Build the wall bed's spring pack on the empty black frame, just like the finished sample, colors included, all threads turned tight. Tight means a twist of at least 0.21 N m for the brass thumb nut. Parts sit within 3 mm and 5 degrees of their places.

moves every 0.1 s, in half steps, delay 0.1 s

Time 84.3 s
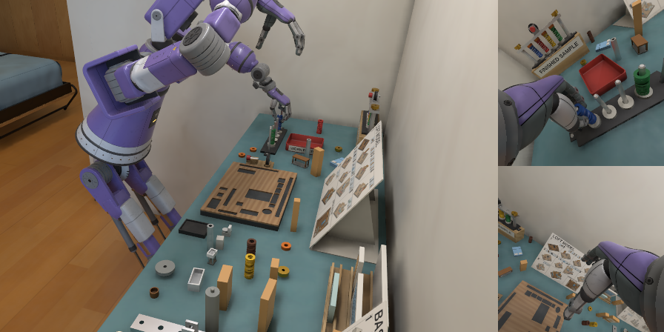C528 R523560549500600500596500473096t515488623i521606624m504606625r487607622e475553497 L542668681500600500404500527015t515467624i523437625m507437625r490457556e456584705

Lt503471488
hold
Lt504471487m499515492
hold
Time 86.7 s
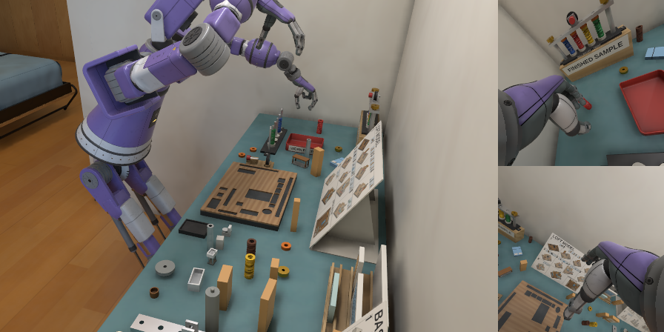C528 R523559549500600500596500473096t515488623i521606624m504606625r487607622e475553497 L579653692500600498401499489036t515478624i524428626m507427625r490460566e479591698

L591510527504472498500
L567510520504478498500
L542506513502486498500
L518504507
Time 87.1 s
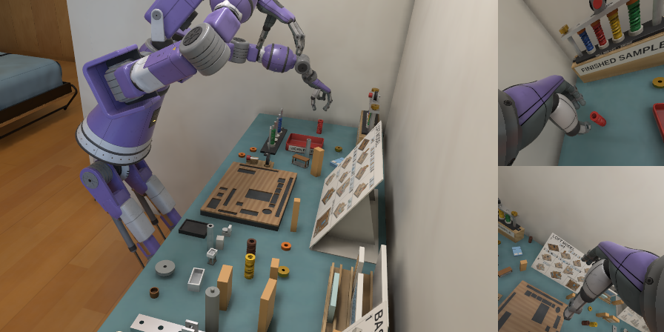C528 R523560548500600500596500473096t515488623i521606624m504606625r487607622e475553497 L590655695500600499403499476036t515478624i524428626m507427625r490460566e493595688

L506500504
hold
hold
hold
hold
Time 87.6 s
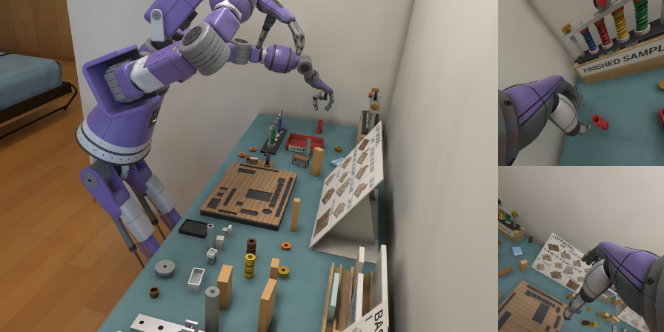C528 R523560549500600500596500473096t515488623i521606624m504606625r487607622e475553497 L591655696500600500403500476036t515478624i524428626m507427625r490460566e494595687

hold
L500510498
L502522494
L504538490
L504548488
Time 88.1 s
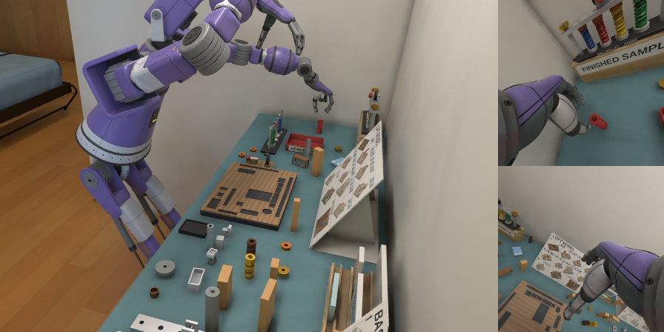C528 R523560549500600500596500473096t515488623i521606624m504606625r487607622e475553497 L591659695500600500403500475036t515478624i524428626m507427625r490460566e494597686

L502550492
L500548496
L500542498
L500538500
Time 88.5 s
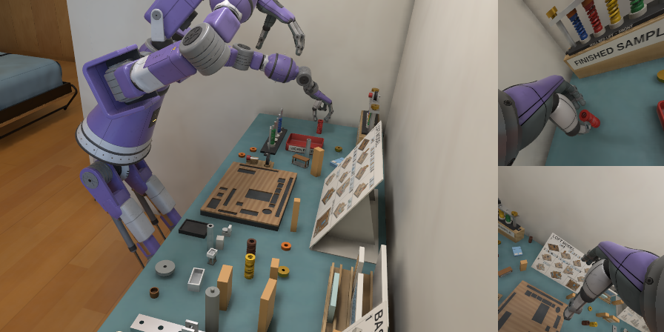C528 R523560549500600500596500473096t515488623i521606624m504606625r487607622e475553497 L592669693500600500403500476036t515478624i524428626m507427625r490460566e496601684

L502528500
L500518500
L500508500
L500504500
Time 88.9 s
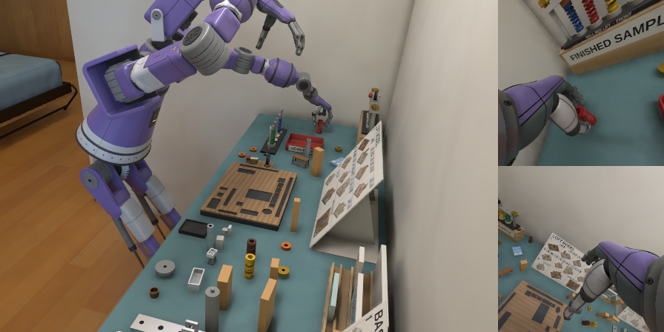C528 R523560549500600500596500473096t515488623i521606624m504606625r487607622e475553497 L592673693500600500403500476036t515478624i524428626m507427625r490460566e497603682

hold
hold
Lt500498501i500504500m500503500
L500500500500502500500t500493501i500510500m500509500
Lt500489501i500511500m500512500
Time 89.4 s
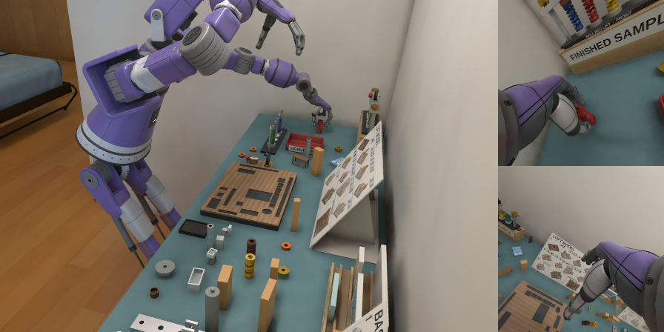C528 R523560549500600500596500473096t515488623i521606624m504606625r487607622e475553497 L592674693500600500403500476034t515478624i524430626m507429626r490460566e497603682

L500500500500498500500t500495500i500507500m500506500
Lt500497500i500504500m500505500
Lt501492497i499504498m499503498r500500499
Lt501483494i499508497m499507496r500500497
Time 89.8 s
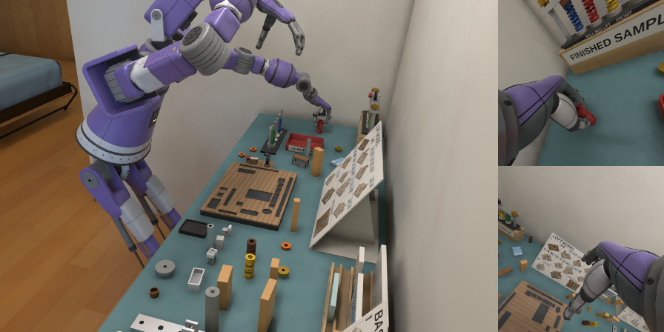C528 R523560549500600500596500473096t515488623i521606624m504606625r487607622e475553497 L592674693500600500403500475020t515472625i524438626m507437626r490460566e497603682

Lt502477492i498510496m499509495
Lt502476491i498512496m500511495r500500497
Lt503470487i498516494m500515493r500500497
L500498500t503468486m499516493
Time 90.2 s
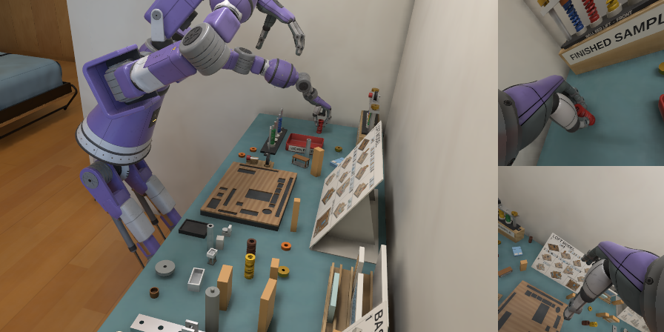C528 R523560549500600500596500473096t515488623i521606624m504606625r487607622e475553497 L592674693500600500403500475016t515469624i523439625m506437625r490460563e497603682

L500490500t503468486i497517493m499517492r500500497
L498482498t503469487i496516494m499516493r500499497
L492468496500502500500t503472488i497514494m500515493
L480456495500506500500t503474490i498513495m499514494r500499497
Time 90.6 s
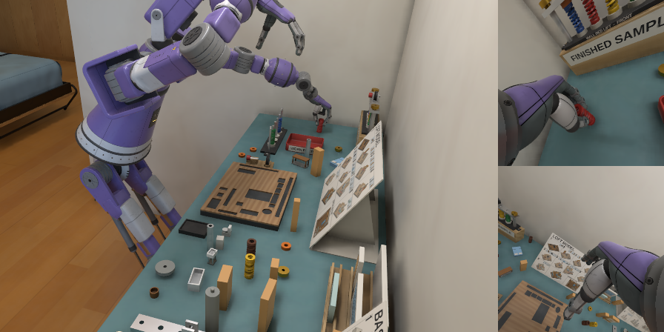C528 R523560549500600500596500473096t515488623i521606624m504606625r487607622e475553497 L591671693500600500403500475015t515468624i524440625m507437625r490459559e496601684

L462446487500512500500t503477492i498511496m499513495
L441444480500516502500t502479492i497510496m499512495r500499498
L421446472500522500500t502480493i497509497m499511496
L407450465498528500500t502481494i498509497m500510496r500499499
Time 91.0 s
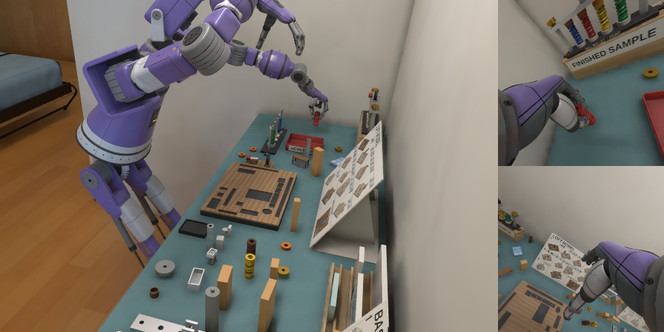C528 R523560549500600500596500473096t515488623i521606624m504606625r487607622e475553497 L582660690500600500401500484015t515469624i524440625m506437625r490458556e483594695

L395454461498532502500
L393456461498532502500
L391456461500532502500e407462535
L393458461498532502500e407470527
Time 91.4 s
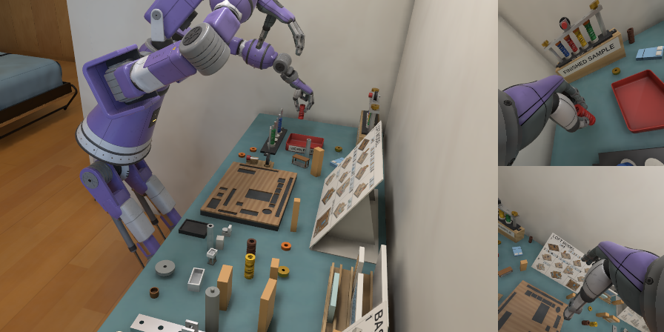C528 R523560549500600500596500473096t515488623i521606624m504606625r487607622e475553497 L561651682501600500400501506016t515469624i524440625m507437625r490457556e464585704

L407464465498528502500
L425470472498522502500
L449480480498516502500
L468486487498510502500
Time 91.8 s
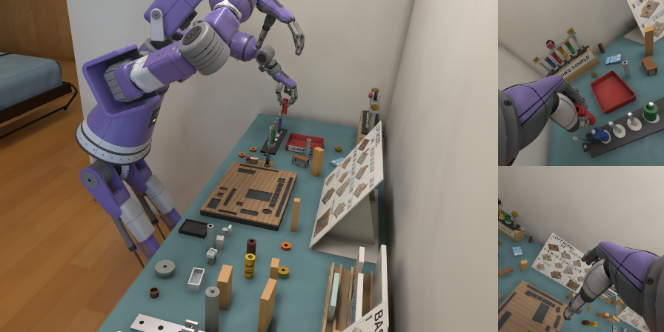C528 R523560549500600500596500473096t515488623i521606624m504606625r487607622e475552497 L543644675501600501403501523016t515469624i524440625m507437625r490457556e450581706

L484492495500506502500
hold
L500500500
hold
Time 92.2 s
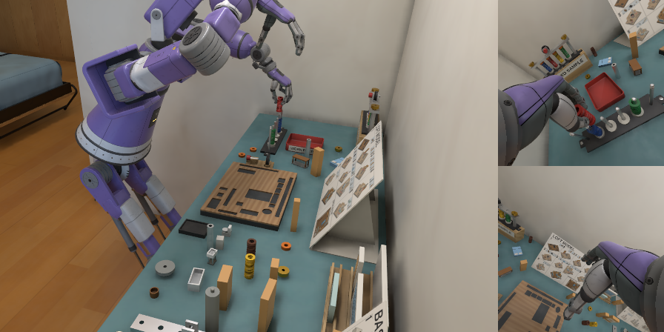C528 R523560549500600500596500473096t515488623i521606624m504606625r487607622e475552497 L540642674500600500404500527016t515469624i524440625m507437625r490457556e448581706

hold
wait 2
L498502496
L498506490
L495512480
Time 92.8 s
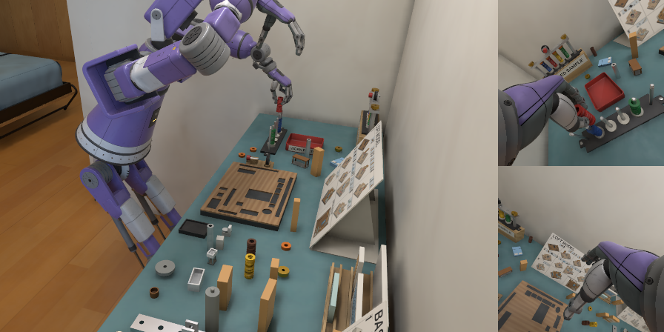C528 R523560549500600500596500473096t515488623i521606624m504606625r487607622e475552497 L540643674500600500404500527016t515469624i524440625m507437625r490457556e449581706

L493516476498500500500
L493518478
L498522486
L498528492
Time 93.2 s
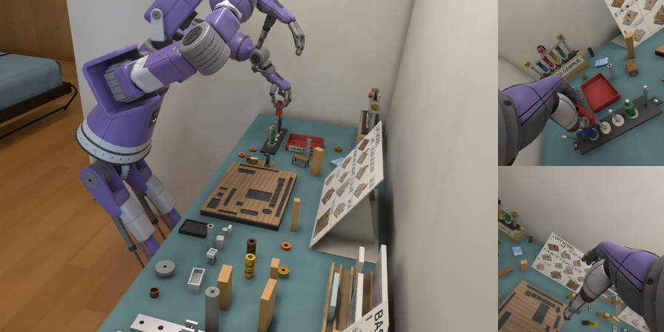C528 R523560549500600500596500473096t515488623i521606624m504606625r487607622e475552497 L539646669500600500404500527016t515469624i524440625m507437625r490457556e450581706

L500534498
L500544500
L500556500
L500562500
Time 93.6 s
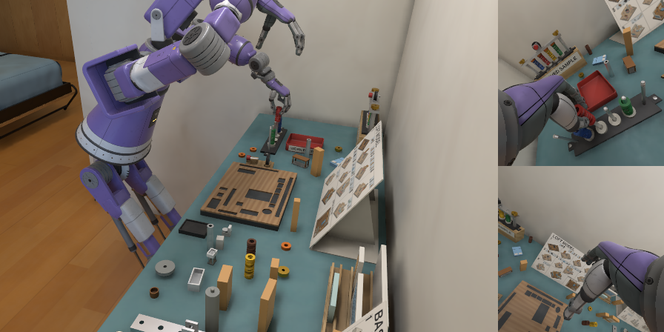C528 R523560549500600500596500473096t515488623i521606624m504606625r487607622e475552497 L539655669500600500404500527016t515469624i524440625m507437625r490457556e453582706

L500562500
L500550500
L500538500
L500522500
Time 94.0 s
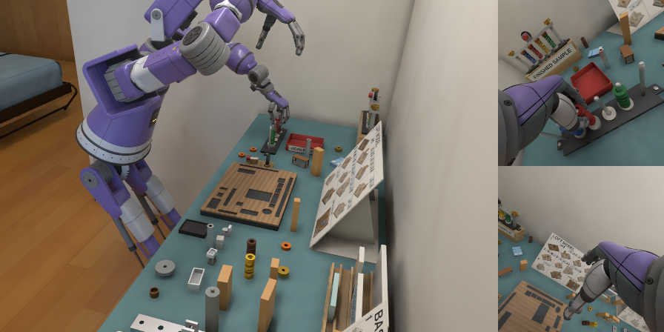C528 R523560549500600500596500473096t515488623i521606624m504606625r487607622e475552497 L539667669500600499404500527016t515469624i524440625m507437625r490457556e457584705

L500510500
L500504500
Lt503482494i498508497
hold
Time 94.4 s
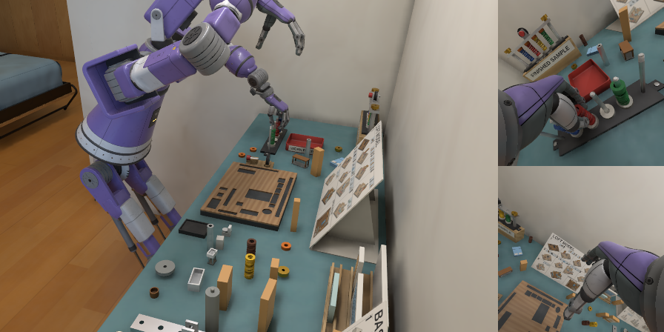C528 R523560549500600500596500473096t515488623i521606624m504606625r487607622e475552497 L539669669500600500404500527016t515469624i524440625m507437625r490457556e458584705

hold
Lt501491498i499504499m499505498
L500500500500502500500t499500500i501500500m500499500
Lt499501500i500499500
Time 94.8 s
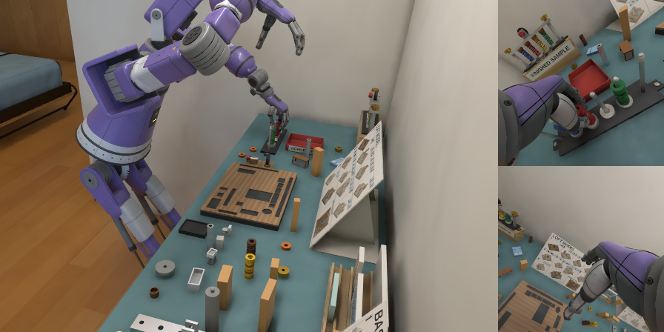C528 R523560549500600500596500473096t515488623i521606624m504606625r487607622e475552497 L539669669500600499404500528017t516470625i524440625m506437625r490457556e458584705

Lt499501500i500498500m501498500
Lt500501500i500498500m500498500
L500500500500498500500t500502500i500497500m500497500
L500490500t500508500i500492500m500493500r500501504
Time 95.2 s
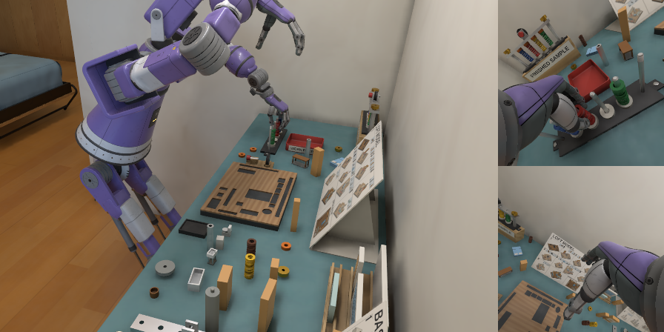C528 R523560549500600500596500473096t515488623i521606624m504606625r487607622e475552497 L539669669500600500404500528021t515472625i524437625m507435625r490457556e458584705

L498478500t500506500i500492500m500494500r500503506
L500458500r500502508
L500442500e472494505
L502426498r500500504
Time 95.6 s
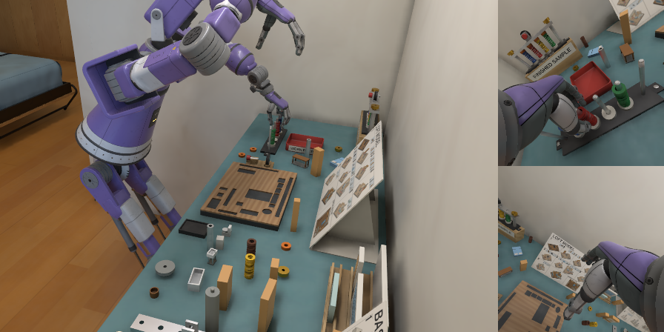C528 R523560549500600500596500473096t515488623i521606624m504606625r487607622e475553497 L539663669500600500404500527034t515478625i524429625m507429625r490460562e454583706

L506420490500504500500t500497500i500502500m500502500r500500503
L519428475500510500500t500493499i499502500m499503499r500500501
L533444455500516500500t500497500i500502500m500502500r500500501
L550468432500524500500t500493498i499503499m500503499r500500499
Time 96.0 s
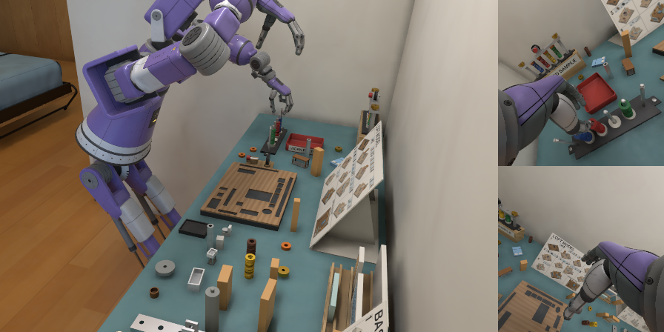C528 R523559549500600500596500473096t515488623i521606624m504606625r487607622e475553497 L542647665500600500405501532029t515474624i524431625m506431625r490460566e455583706

L563486416500530500500t500502500i501500500m500500501r500500501
L571498408500534500500i500499500
L573502402500534500500i500499501r500500501
L571506402500534500500e606528447
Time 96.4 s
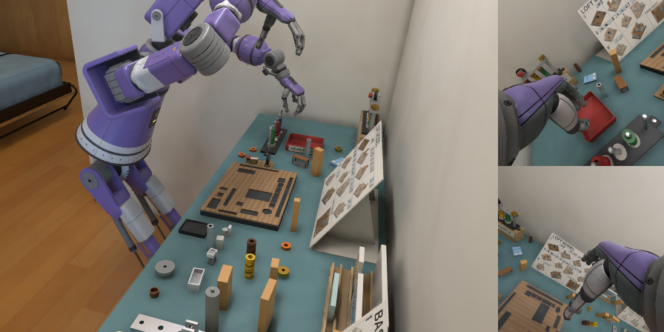C528 R523560549500600500596500473096t515488623i521606624m504606625r487607622e475553497 L555645648500600500415500552028t515474624i524431625m506431626r490460566e475589699

L565510412500532500500
L554514428500526498500
L538522445500520498500
L523520469500510498500
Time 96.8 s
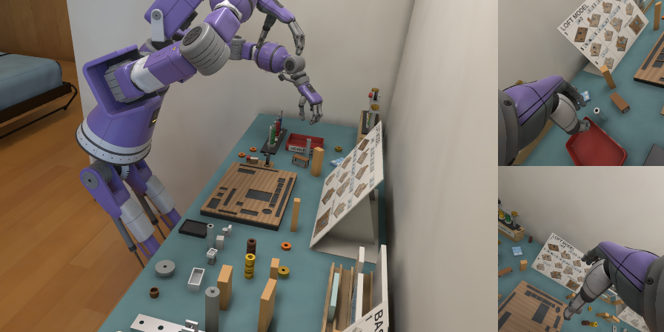C528 R523560548500600500596500473096t515488623i521606624m504606625r487607622e475553497 L568647631499600500427500569029t515475624i523431626m506431626r490460566e492594689

L510516488500504498500
L504510498
L500506500
L500502500500500500500
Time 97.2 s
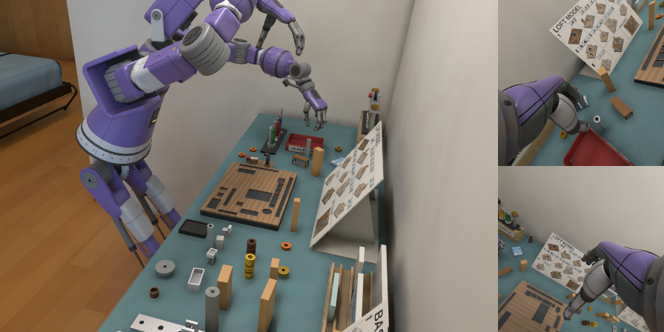C528 R523560549500600500596500473096t515488623i521606624m504606625r487607622e475553497 L570650628500600500430500571029t515475624i523431626m506431626r490460566e493595687

hold
hold
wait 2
L498508498
L496516496
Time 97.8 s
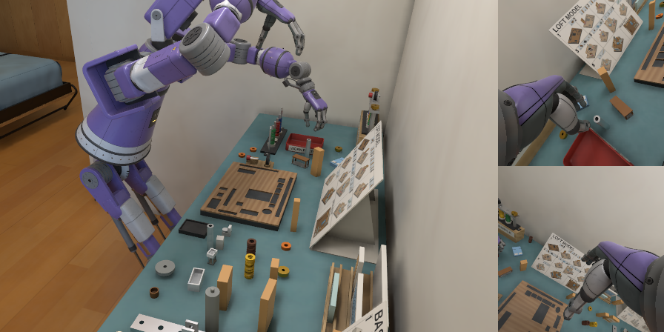C528 R523560549500600500596500473096t515488623i521606624m504606625r487607622e475553497 L570650628500600500430500571029t515475624i523431626m506431626r490460566e493595687

L492530494
L492540494
L494548494
L496546496
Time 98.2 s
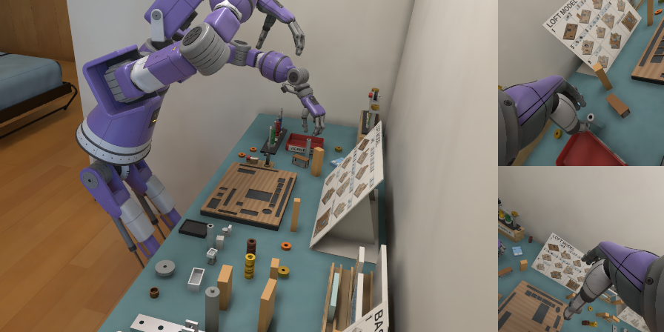C528 R523560549500600500596500473096t515488623i521606624m504606625r487607622e475553497 L569658627500600500430500571029t515475624i523431626m506431626r490460566e493597687

L498544496
L500540498
L500538500
L500536502
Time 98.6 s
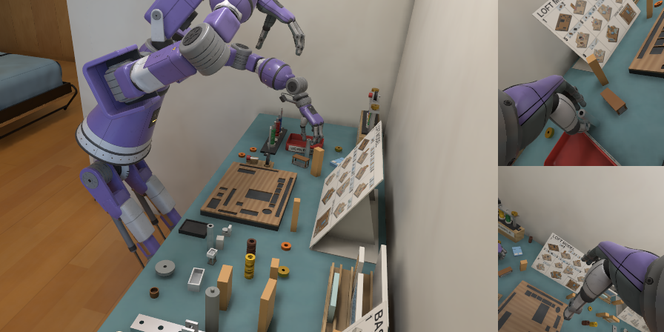C528 R523560549500600500596500473096t515488623i521606624m504606625r487607622e475553497 L568667626500600500430500571029t515475624i523431626m506431626r490460566e494601686

L500534500
L500532500
L498526500e504502496
L500516500
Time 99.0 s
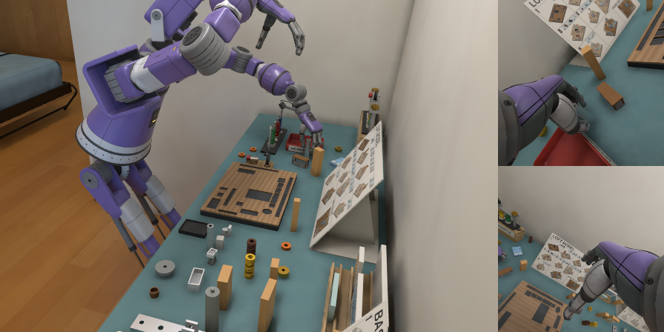C528 R523560549500600500596500473096t515488623i521606624m504606625r487607622e475553497 L568674626500600500430500571029t515475624i523431626m506431626r490460566e495603684

hold
hold
hold
L500500500500502500500t500498501i500504500m500504500
Lt500496501i500506500m500506500
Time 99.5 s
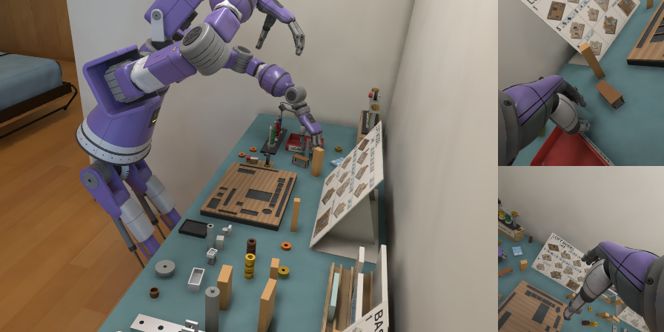C528 R523560549500600500596500473096t515488623i521606624m504606625r487607622e475553497 L568674626500600500430500571029t515475624i523431626m506431626r490460566e495602684

Lt500495500i500506499m500506499
L500500500500498500500t500494500i500506500m500506500
Lt500494500i500506500m500506500
Lt500495500m500505500
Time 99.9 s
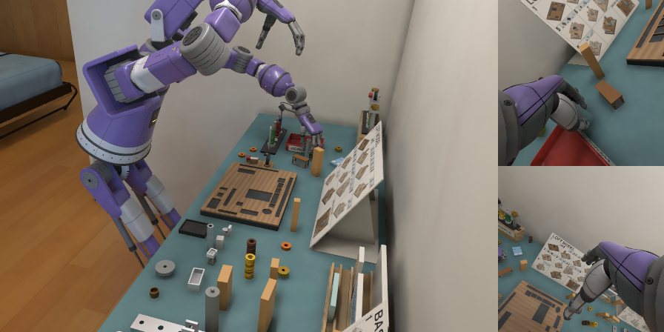C528 R523560549500600500596500473096t515488623i521606624m504606625r487607622e475553497 L568674626500600500430500571016t515470625i524439626m506438626r490460566e495603684

Lt500494500i500504500m500504500
Lt500495498i500502499m500502499
Lt501490497i499505498m500504498r500500497
Lt501485494i499507497m500506496
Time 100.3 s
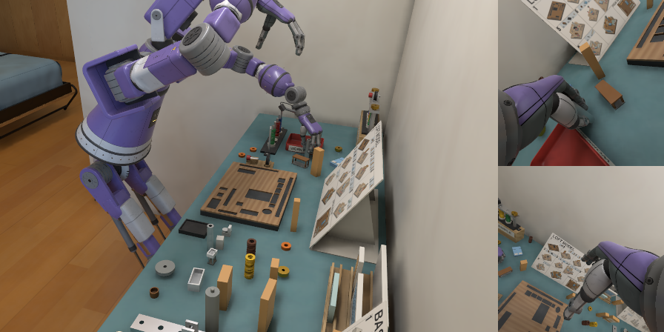C528 R523560549500600500596500473096t515488623i521606624m504606625r487607622e475553497 L568674626500600500430500571011t515467625i524442626m506442626r490460566e495602684

L500498500r500500497
L500490500t501485495i498508497m499507497r500500497
L500478500r500500497
L500458500t502486496r500500497
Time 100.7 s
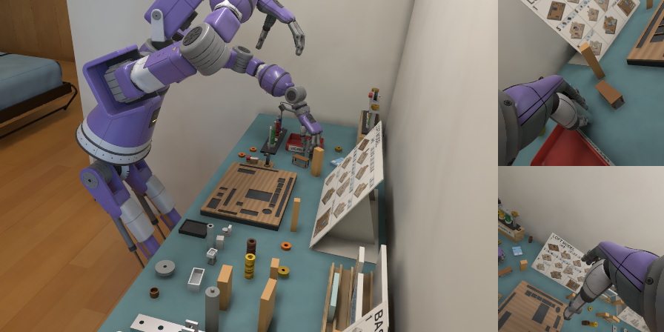C528 R523560549500600500596500473096t515488623i521606624m504606625r487607622e475553497 L568672626500600500430500571009t515465624i524442625m506442625r490460562e495602685

L500440500i499509497r500500497
L500420500
L498410500r500499497
L500408502
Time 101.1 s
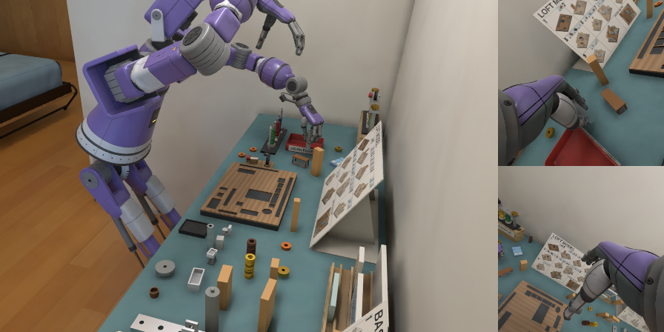C528 R523560549500600500596500473096t515488623i521606624m504606625r487607622e475553497 L568659626501600500430500571008t515465624i525442625m505443625r490460559e493597687

L498414510500498502500
L491428528500494502500r500499499
L484442551500490500500
L477466581500484500500
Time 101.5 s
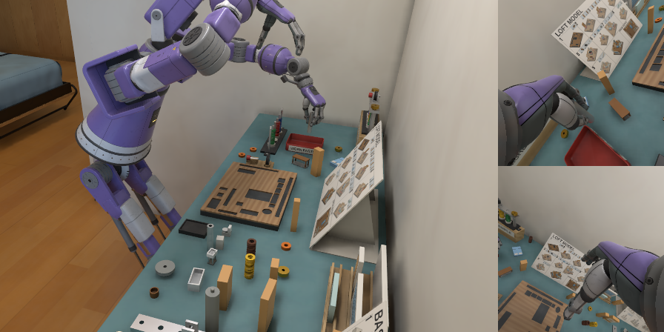C528 R523560548500600500596500473096t515488623i521606624m504606625r487607622e475553497 L567643630500600500428500569008t515465624i525442625m505443625r490458557e489592691

L471482601500478500500i497509497r500499499
L466494617500474502500
L462498623500474500500
L462500627500474500500
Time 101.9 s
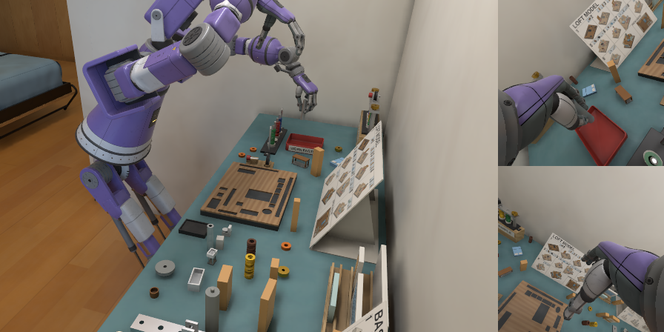C528 R523560549500600500596500473096t515488623i521606624m504606625r487607622e475553497 L560639652500600500418500557008t515465624i524442626m505443625r490457556e473588701

L462502623500474500500
L464502623500474502500e431484522
L464502623500474502500
L467500609500476500500
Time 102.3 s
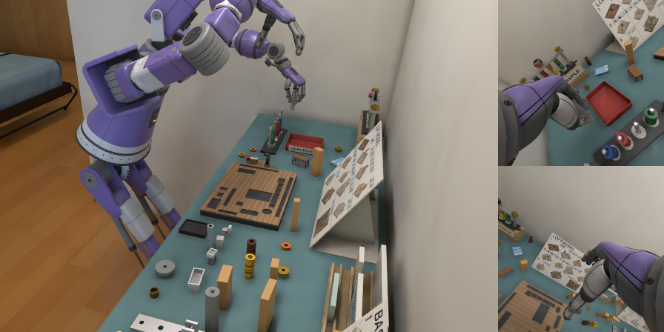C528 R523560549500600500596500473096t515488623i521606624m504606625r487607622e475553497 L552640678500600500408500540008t515465624i524442626m505443625r490457556e457584705

L471502591500480500500
L480498565500486500500
L489498538502492502500
L495500520m501505498
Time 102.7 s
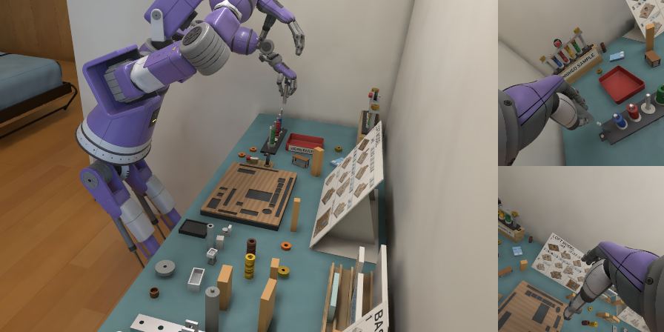C528 R523560549500600500596500473096t515488623i521606624m504606625r487607622e475553497 L547640695500600499404500528008t515465624i524442626m505443625r490457556e451582706

L498500506500498500500
L500500500
hold
hold
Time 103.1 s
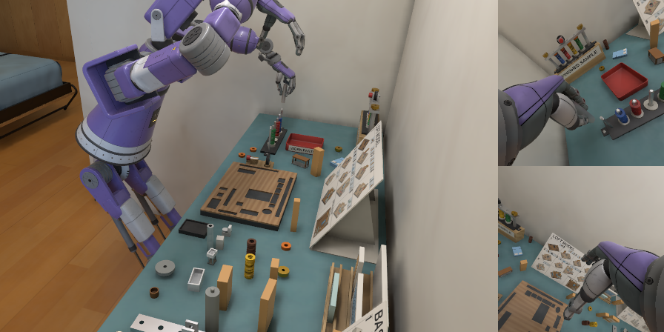C528 R523560549500600500596500473096t515488623i521606624m504606625r487607622e475553497 L546640696500600500404500527009t515466624i524442626m507443625r490457556e451582706

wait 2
L498502494
L498508486
L495516480
L495520478
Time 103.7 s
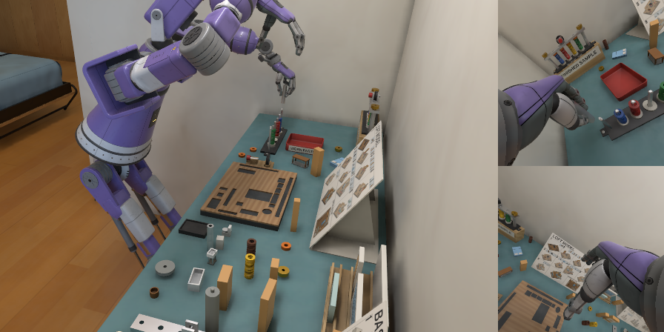C528 R523560549500600500596500473096t515488623i521606624m504606625r487607622e475553497 L546641695500600500404500527009t515466624i524442626m507443625r490457556e450581706

L495522484
L498520492
L500516496
L500510498
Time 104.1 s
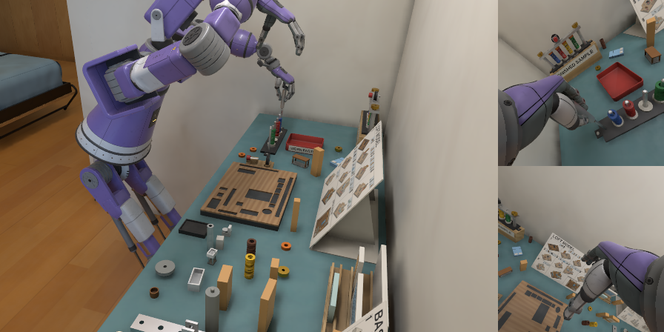C528 R523560549500600500596500473096t515488623i521606624m504606625r487607622e475553497 L545646692500600500404500527009t515466624i524442626m507443625r490457556e451581706

L500506500
hold
hold
L500498500
